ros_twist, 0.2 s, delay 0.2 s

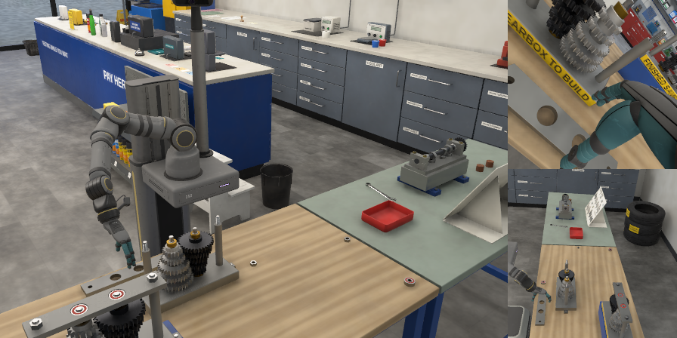R 397 -385 892, 0 0 -100, 100 1 0, 81, tips 12 -10 103, 20 89 104, 5 90 106. Base. Camera 1612 -790 1733, -74 53 -41, 59 81 0

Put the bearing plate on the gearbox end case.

twist: {linear: {x: 0.003, y: 0.005, z: -0.076}, angular: {x: 0.00, y: 0.00, z: 0.00}}
gripper: {position: 0.069}
thumb: {thumb_x: 0.000, thumb_y: 0.000, thumb_z: 0.000}
index: {index_x: 0.000, index_y: -0.005, index_z: 0.001}
middle: {middle_x: 0.000, middle_y: -0.009, middle_z: 0.000}
cmd_vel: {linear: {x: 0.000, y: 0.000}, angular: {z: 0.00}}
